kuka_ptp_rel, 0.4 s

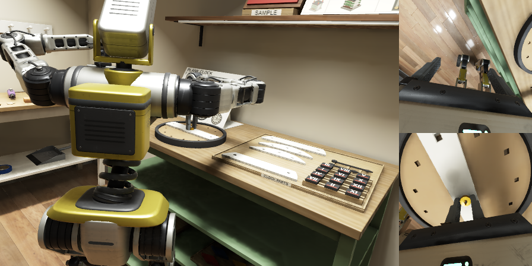R joints 89 41 -89 93 -91 91 13, 481 -186 44, 1 0 -100, 63 -78 0, 24. L joints 114 47 -91 117 -68 97 -109, 360 163 171, 0 0 -100, 0 -100 0, 110. Torso joints 346. Base. Camera -745 -204 388, 96 -2 -29, 1 -100 8

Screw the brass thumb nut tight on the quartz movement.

R: PTP_REL {A1 0.34, A2 -0.18, A3 -0.49, A4 -0.36, A5 0.39, A6 -0.10, A7 45.58}
R: GRIP(0.0)
L: PTP_REL {A1 0.01, A2 -0.03, A3 0.00, A4 -0.06, A5 0.02, A6 0.02, A7 -0.02}
